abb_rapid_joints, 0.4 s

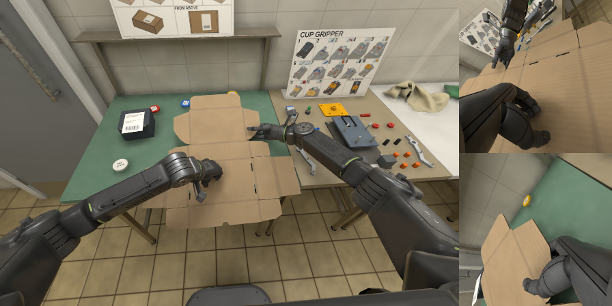R joints 50 31 -61 53 136 -37 31, 663 -121 928, 5 100 0, 82 -4 -58, 26, tips 13 25 104, 18 63 106, 4 65 106, -11 68 102, -24 70 92. L joints 41 33 -66 110 34 -63 16, 471 30 875, 10 8 -99, -63 77 0, 30, tips 13 -17 105, 18 -60 105, 4 -60 105, -11 -62 102, -23 -64 92. Torso joints 772. Base. Camera 131 -6 1437, 63 -5 -77, -7 -100 0
T_ROB_R: MoveAbsJ [50.4,31.2,-60.8,52.8,136.1,-36.7,30.8], vmax, fine, tool0;
T_ROB_R: g_MoveTo 26.2;
T_ROB_R: Set_thumb [13.5,25.2,104.1];
T_ROB_R: Set_index [17.5,62.6,106.1];
T_ROB_R: Set_middle [3.8,65.3,105.5];
T_ROB_R: Set_ring [-10.6,68.4,102.4];
T_ROB_R: Set_little [-23.6,69.8,91.8];
T_ROB_L: MoveAbsJ [41.3,33.1,-65.7,110.2,34.1,-62.9,15.8], vmax, fine, tool0;
T_ROB_L: g_MoveTo 30.1;
T_ROB_L: Set_thumb [12.6,-17.4,104.6];
T_ROB_L: Set_index [17.6,-60.2,105.2];
T_ROB_L: Set_middle [3.5,-60.0,104.6];
T_ROB_L: Set_ring [-10.6,-61.6,101.9];
T_ROB_L: Set_little [-23.2,-63.6,91.9];
Set_torso [771.7];
Set_base [0.0,0.0,0.0];

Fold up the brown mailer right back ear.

T_ROB_R: MoveAbsJ [50.6,30.5,-60.6,51.5,136.1,-37.2,30.4], vmax, fine, tool0;
T_ROB_R: g_MoveTo 50.7;
T_ROB_R: Set_thumb [12.6,8.4,104.5];
T_ROB_R: Set_index [17.5,73.9,104.8];
T_ROB_R: Set_middle [3.8,70.1,105.5];
T_ROB_R: Set_ring [-10.6,70.7,102.4];
T_ROB_R: Set_little [-23.5,70.9,91.8];
T_ROB_L: MoveAbsJ [40.5,32.1,-66.3,106.9,32.5,-61.0,15.2], vmax, fine, tool0;
T_ROB_L: g_MoveTo 30.9;
T_ROB_L: Set_thumb [12.5,-17.6,104.6];
T_ROB_L: Set_index [17.5,-61.2,105.6];
T_ROB_L: Set_middle [3.2,-61.3,105.4];
T_ROB_L: Set_ring [-10.6,-62.1,101.9];
T_ROB_L: Set_little [-23.1,-63.4,91.9];
Set_base [0.0,0.1,0.0];
